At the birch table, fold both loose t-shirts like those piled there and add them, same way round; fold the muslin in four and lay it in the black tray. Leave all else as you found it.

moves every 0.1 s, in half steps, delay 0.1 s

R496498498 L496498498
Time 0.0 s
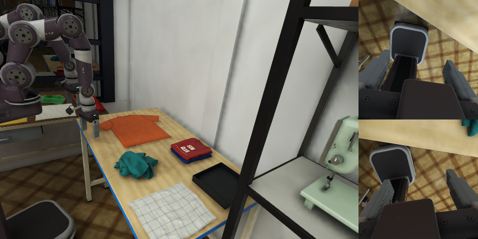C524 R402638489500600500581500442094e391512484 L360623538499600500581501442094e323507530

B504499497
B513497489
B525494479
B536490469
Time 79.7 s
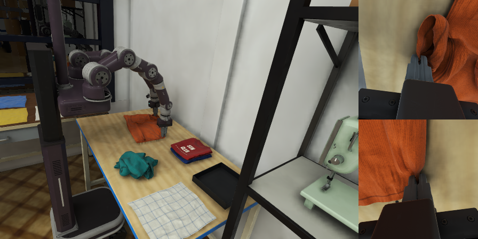C524 R494676568501600500589499546005e464561541 L472672640509599506418511443003e426562613

hold
hold
R495500496502500496500 L496490498502500496500
R495496496504500491500 L495478497505502494500
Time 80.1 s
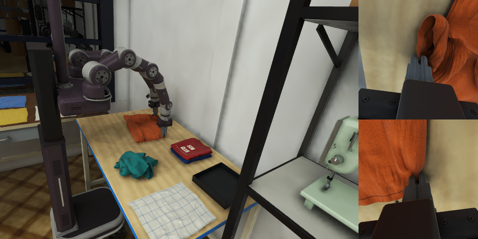C524 R494676568501600500589499546005e465559542 L472672640510599506418511444003e426561613

R495492496505500489500 L493472497505504494500
R494490495505500489495e510472516 L490472493503502493500e496482498
R494488495505500489500 L486474491504502491500
R492490494504500491500 L482476491506502492500
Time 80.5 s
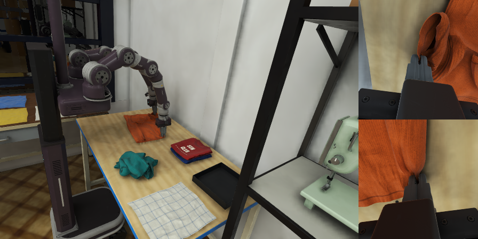C524 R493675567508600504588491546004e465555543 L470667639514599509418517445003e425555612

R494490495504500491500 L480478491505502494500
R491490496505500489500 L478482490503504493500
R489490495505500489500 L477482489504504491500
R487490494505500489500 L476484486504502491500
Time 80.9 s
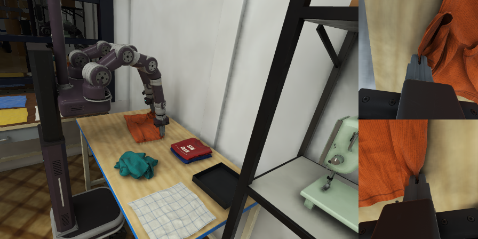C524 R492673566515599507587483546004e462552542 L467662638521597512418524448003e423547611

R487492494505500489500 L475486488503502493500
R488494492504500491500 L472488489505502494500
R488496492504500491500 L471492486506502492500
R487494494505500489500 L469494485504502491500
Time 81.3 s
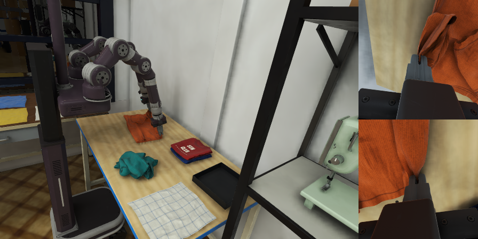C524 R489671565522597511586475545004e454553537 L461660635526595516419531450003e419542610

R486494491505500489500 L464498483502504492500
R485496489505500489500e466512473 L462502482502504492500e436522467
R487498490503500488500 L464504483504502491500
R490500493505500489500 L467508485505502494500
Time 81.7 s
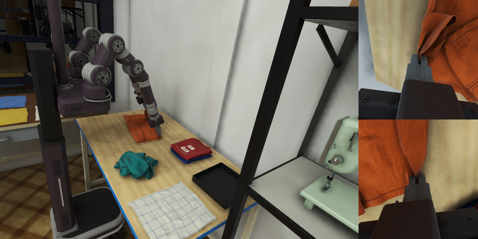C524 R487670564530594515583467544004e445556530 L455659632533593518420538453003e404546602

R489502490504502491500e497494507 L477508487504502495500
R488502492504500491500e500492513 L487504494
R492500498505500494500e498498508
R496498503e498500504
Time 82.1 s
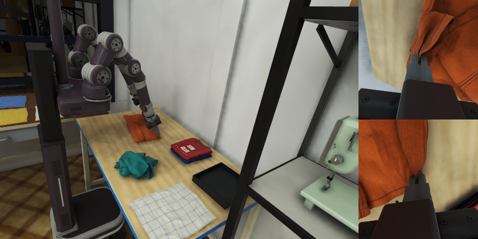C524 R484671562537591517581459543004e443555529 L450660630537591520421542455003e396550597

Re499502502
hold
hold
hold
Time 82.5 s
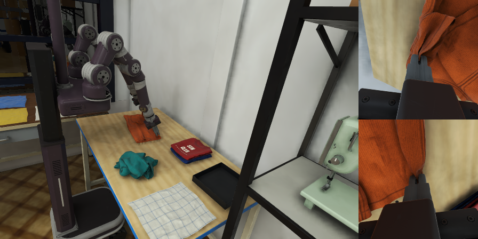C524 R484671563538591518580458542004e443555530 L450660630537591520421542455003e396550597

R497498496 L495500496499502502500
R495500496499500502500 L494502495498502504500
R493500497498500504500 L490504493497502507500
R491500496497500505500 L486506491495504511500
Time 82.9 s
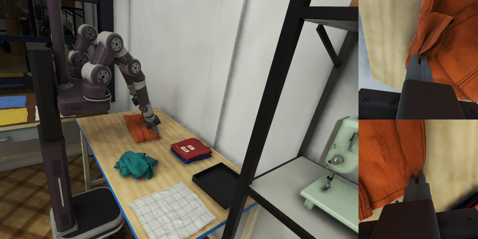C524 R483671562537591518581459542004e443555530 L449661629535592519420540455003e397549597

R491498496497498505500 L484508492495504511500
R490500493497500507500 L484508492495504511500
R490500493497500505500 L483508490495504511500
R490502493498500504500 L481510489496504509500
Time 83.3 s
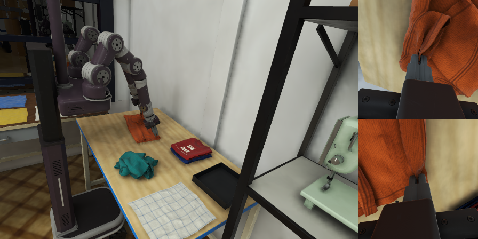C524 R482671562532593516583464543004e445553531 L446663628527595514415531456003e402546601

R489502495499500502500e505498509 L482512491
R487504494 L482512491
R489506495 L480514491
R490506493 L482516491
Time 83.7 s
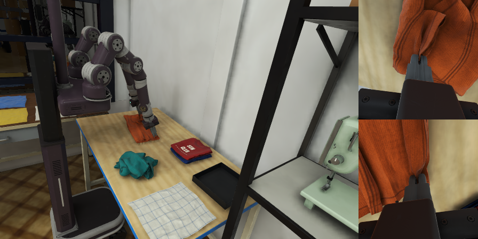C524 R479672560531594515583465544004e445553532 L442666626525596512414528457003e403547602

R492504494 L486514491
R493504497 L490510493
R496502498 L493504497
hold
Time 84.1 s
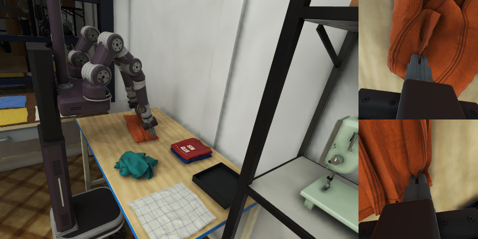C524 R478673560531594515583465544004e444554532 L440669625525596512414528457003e400550600

hold
hold
R501500498 L495506496
R504502500 L492512494
R505502503 L493512497
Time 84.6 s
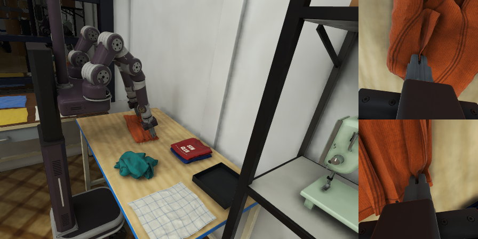C524 R478673560531594515583465544004e444555531 L439669625525596512414528457003e399551600

R505502503 L493514497
R505504503 L495514497
R505504503 L495514496
R504502502500500500500 L497508496
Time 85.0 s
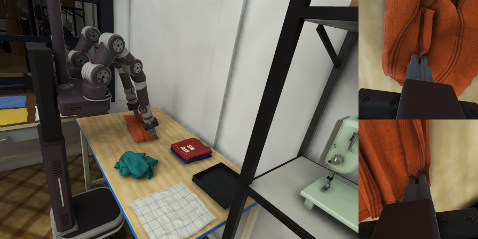C524 R479674561531594515583465544004e445555532 L438673624525596512414528457003e398555600

hold
hold
R500500500500500500510 L498500499500500500511
R500500500500500500509
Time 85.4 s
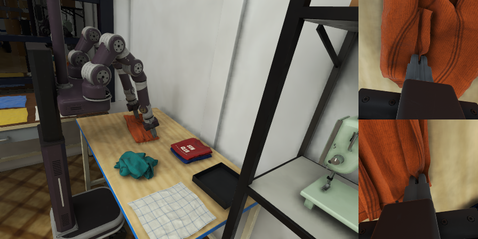C524 R480674561531594515583466544004e446556533 L438674624525596512414528457003e398556599

hold
hold
R497502496500500500504 L499498497500500500504
R497498496 L499494497
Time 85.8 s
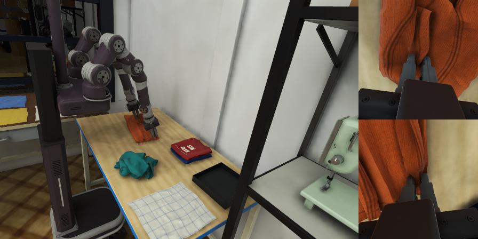C524 R480674561531594515583466544012e446555533 L438674624525596512414528457018e398556599

R495492496 L496488498
L496490498
R496496498
hold
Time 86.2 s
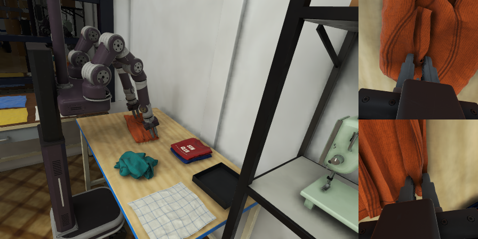C524 R480673561531594515583466544016e445555532 L437672624525596512414528457018e397555599

hold
hold
hold
R494482495500500500503 L494482495
R488466492499500502507 L490466493499500502505
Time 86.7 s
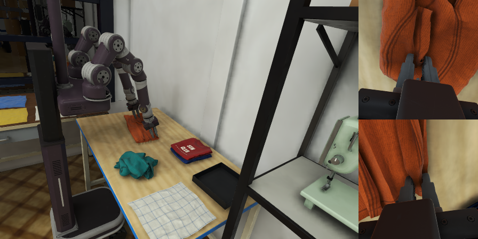C524 R480673561531594515583466544017e445554533 L437672624525596512414528457018e397555599

R484458492497502507500 L489458495497502505500
R479458492493504514504 L492458498495502511506
R476460495491506520500 L493460501492502516500
R474464499489506523504 L492464503491502520504
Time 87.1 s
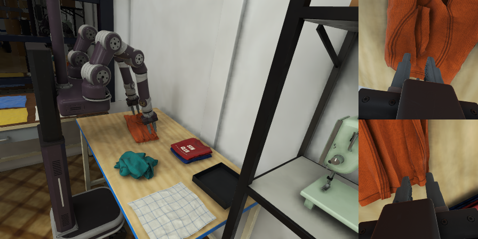C524 R475664559524596512586473543027e447544534 L435663623520598510412522457027e400544601

R476470500490506522500 L492472503491502518500
R479476501492506521500e522478528 L491480500490502515500e537472529
R479480499494504517500 L490484498492502512500
R479484501 L492488498497500507500
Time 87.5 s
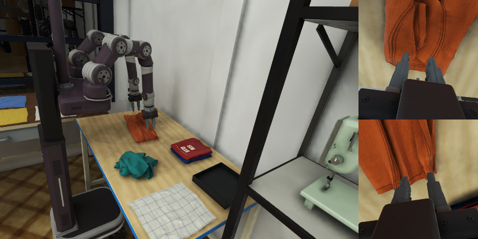C524 R472658559512599504590488541031e454534543 L434657624507600503410508458031e412534610

R484492501498502510500
hold
hold
hold
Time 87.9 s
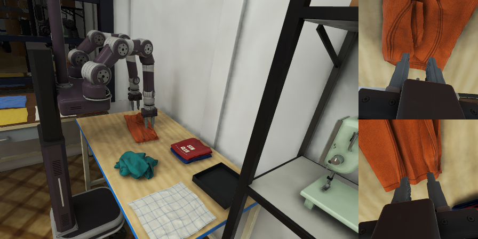C524 R470657560506600502591493540031e456532545 L434657624505600502410505458031e413533610

hold
hold
hold
hold
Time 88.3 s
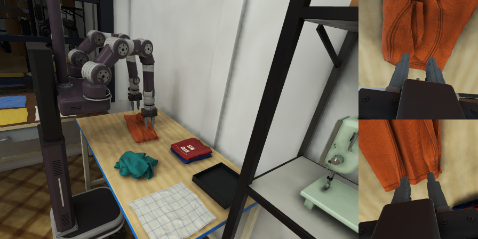C524 R470657560506600502591493540031e456532545 L434656624505600502410505458031e413533610

hold
Re496502489
R496498498500500500503 L498498499500502500503
R491492500497502505500e497498496 L498494499497502505500
R484488501497504512500e503494504 L495490502498500510500e500500500
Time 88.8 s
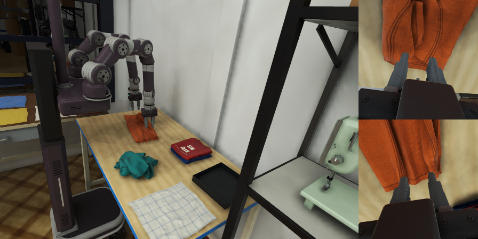C524 R470657560506600502591494540034e455532545 L434656624504600501409505458034e413533610

R486492502498502510500 L495492502498500508500
hold
hold
hold
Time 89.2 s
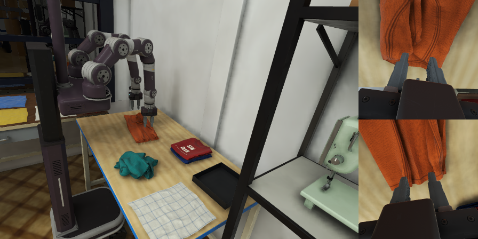C524 R468656560500600500592500539034e456531546 L433655625500600500409500458034e413532610

hold
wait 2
B501501500
B505508500
B511520500
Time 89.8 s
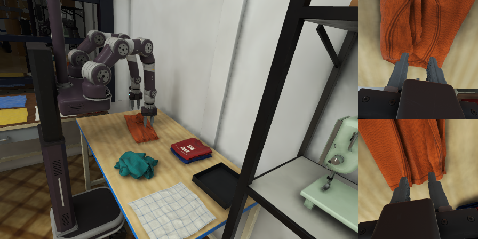C524 R468655561500600500592499539034e456531546 L433655625500600500409500458034e413532610

B515528500
B514527501
B508516501
hold
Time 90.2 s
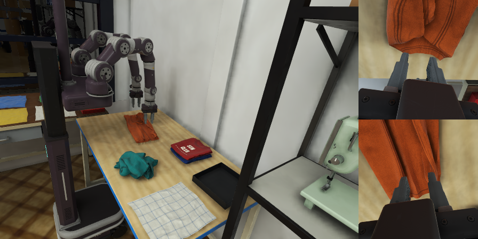C524 R466656575501600500592500539034e454531558 L432656639500600499409500458034e412533622

hold
hold
hold
L498504510498500499500
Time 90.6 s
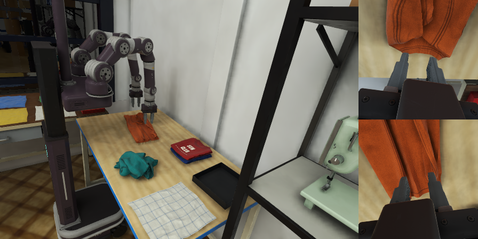C524 R466655572500600501592499539034e454531558 L432655636500600501409500458034e411532623

hold
hold
hold
hold
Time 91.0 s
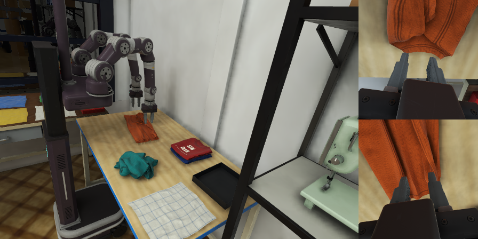C524 R466655574500600500592500539034e454531559 L431656638500600499409500458034e411532623

R493498501500502500500 L501498498500496500500
R485496508500506500500 L502498501500492500500
R470494517503512499500 L503498504500488500500
R458492524504520497500 L506498505500482500500
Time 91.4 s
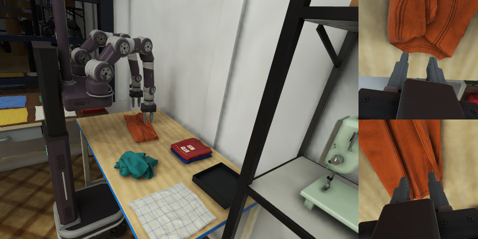C524 R464655575501600500593499536034e453531560 L432655638500600500411500455034e411533623

R448492531504524497500 L508498506500476500500
R441492536504526497500 L508496506500472500500
R439492535504528497500 L508496506501470498500
R441494536504528497500 L510498507501470498500
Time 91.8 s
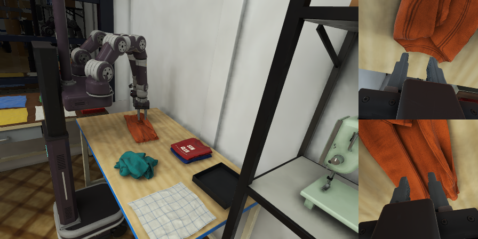C524 R452654582503600503598496518034e444529564 L434655639500600500421500438034e412533624

R444496538504528500500 L511498505500470500500
R446496539504530500500 L509498504500470500500
R450498540505530498500 L509498504500472500500
R452498541505528498497 L508498506500472500497
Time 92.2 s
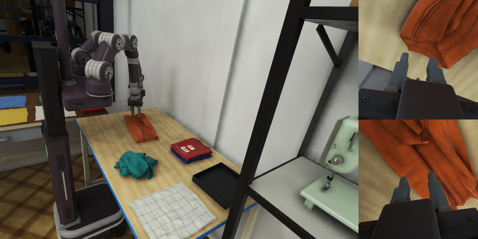C524 R440653591506600504600495495034e432529567 L436655641500600500438500422034e412534624

R456498541504528497497 L506498505500470500500
R460500543504528497500 L507498503500470500500
R463500545507528499500 L507498503500472500500
R467502546506530501500 L507500503500472500500
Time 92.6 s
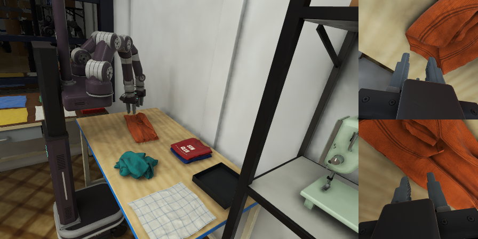C524 R431653602509599506596493474031e422532569 L438655642500600500457500410031e413535624

R467504546506530501500 L507502503500470500500
R467506546507528499500 L508504502500470500500
R470510545507528499500 L506508501501472498500
R470512545509528500500 L505508503501472498500
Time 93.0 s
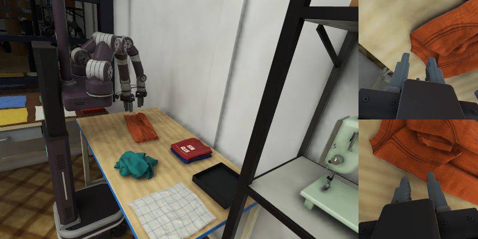C524 R424654613511599508588494452031e415537572 L440656644500600500479500402031e414537625

R470514545509528500500 L505510503500472500500
R471516546507528499500 L507512503500472500500
R472518544507528499500 L508512502500472500500
R473520543507528499500 L504514500500472500500
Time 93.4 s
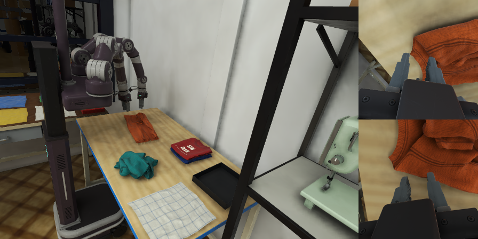C524 R417658623514598510575496434031e410544576 L441659645500600500501500400031e415540626

R477518538507524499500 L504512500501474498500
R481514531507520499500 L502510501501478498500
R488510521504514500500 L503506499500486500500
R494504513504508500500 L503502499500492500500
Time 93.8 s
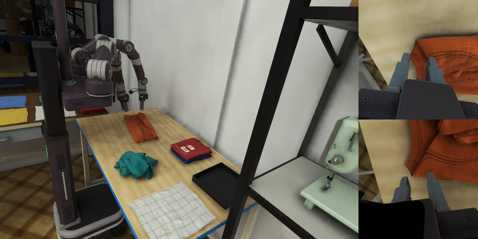C524 R412662632517598511562498421031e406553578 L442662645500600500519500402031e415543626

R496500505 L501500498500496500500
R498500499
R499498497500500500500
hold
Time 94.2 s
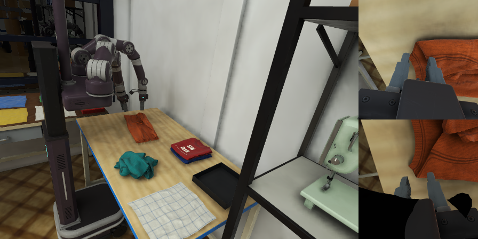C524 R412663633517598512560499420031e405555579 L443663645500600500522500402031e416544626

hold
hold
hold
R502498496
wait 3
R501508498 L500510496
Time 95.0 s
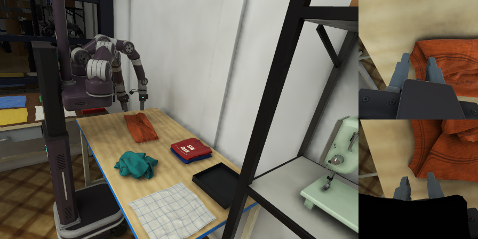C524 R412663633517598512560499420031e405555579 L443663645500600500522500402031e416544626

R504520497 L499520493
R504522497 L501524494
R504522497 L503524495
R503522499 L502524492
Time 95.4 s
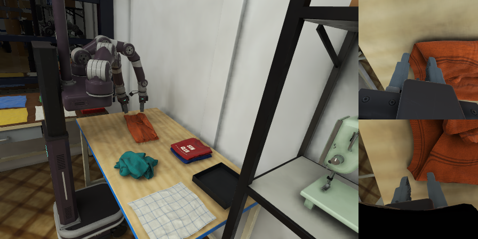C524 R413667633517598512560499420031e406559579 L443667645500600500522500402031e416547626

R502522496 L502522492
R502512496
L499502497
R499498497 L499498497
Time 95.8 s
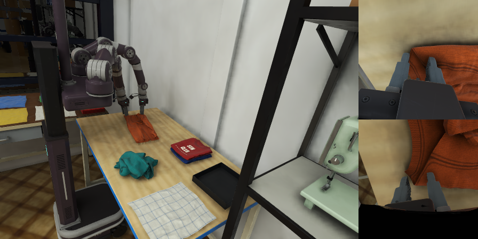C524 R413671633517598512560499420031e406563580 L443672644500600500522500402031e417551626

hold
hold
hold
R499504497 L499504497
R499510497 L499510497
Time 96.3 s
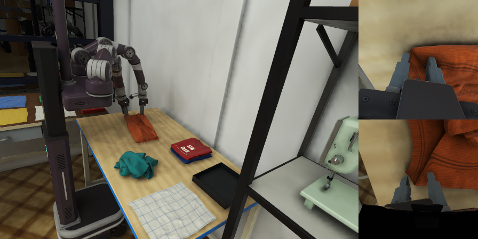C524 R413671633517598512560499420031e406563580 L443672644500600500522500402031e417551626

R501514498 L501512498
R501512498 L501512498
R499512497 L499512497
R499512497 L501510498
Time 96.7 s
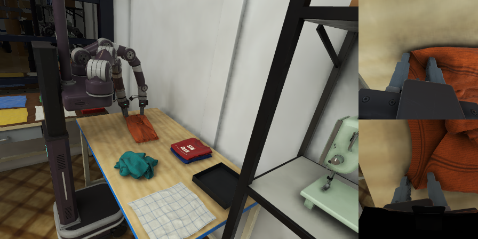C524 R413674633517598512560499420031e406566580 L443675644500600500522500402031e418554626

hold
L498502499
hold
hold
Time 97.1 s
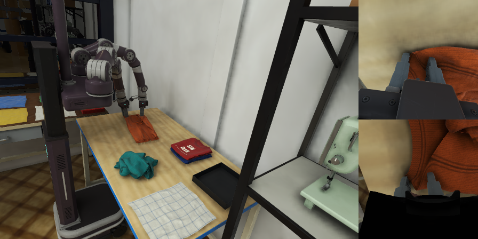C524 R413675633517598512560499420031e406567580 L443676644500600500522500402031e418556627

hold
R500508496500500500495 L499502497502500501493
R501508494
R502508492502500501491 L500502496500500500490
L501502494
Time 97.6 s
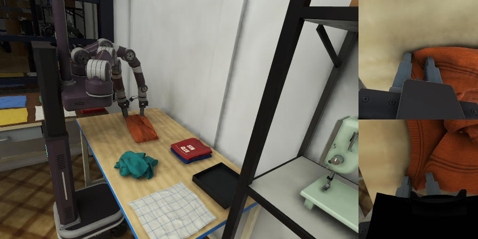C524 R413675633518598511560498420027e406567580 L443676644500600500522500402024e418556626

R503508495500500500493 L499502493500500500494
R504508491 L499502493
R502508490502500501495 L499502493502500501495
R502508490 L499502493
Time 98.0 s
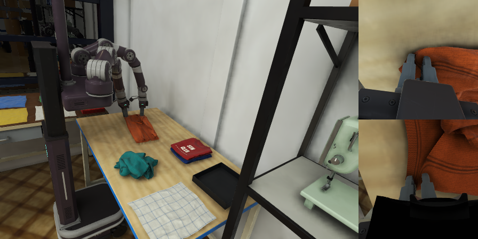C524 R414675632518598512560499420014e406566580 L443676643500600500522500402014e418556626

R504508491500502500497 L499502493500500500497
L500502491
R502508490 L499502493500500500503
hold
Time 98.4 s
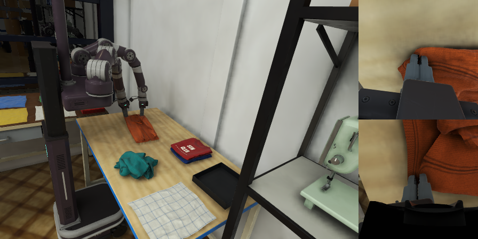C524 R414675632518598512559499419007e407566579 L443676642500600500522500402004e418555625

hold
L498502495499500502495
hold
hold
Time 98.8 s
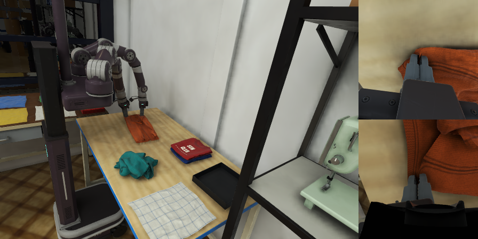C524 R414675632517598513559500419007e407566579 L443676642500600500522500402002e419555625

hold
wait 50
R504488491 L500482496
R505470489 L501464494500498500500
R502456492500502500495 L502454492
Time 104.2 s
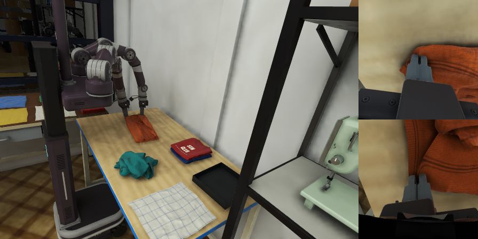C524 R415673631517598512559499419005e407564579 L444673641500600500522500403002e419554625

R501454489 L502454492500496500500
R502454490500502500500 L502454490
R505456489 L504456486500498500500
R505458485500504500500 L505458485502496501500
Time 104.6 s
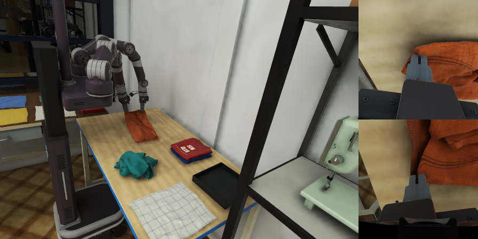C524 R415663629517598512558500419003e407555578 L444664640500600500525500403002e418545623

R506458483 L507458486
R507458481499502502500 L509456482500498500500
R508460479499502502500 L508458479498496499500
R509460476500502500500 L508460477
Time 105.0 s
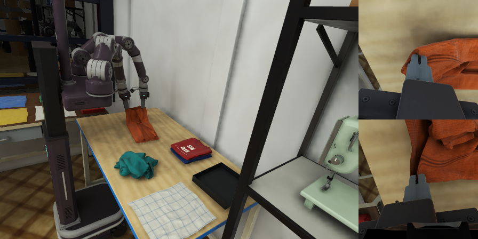C524 R417654626517598512557500418003e408545575 L446654636500600500527500404002e417536620

R509460476500502500500 L509462476500498500500
R510462474500504500500 L510462474499496502500
R511464472 L512464475
R512466470500502500500 L512466470500498500500
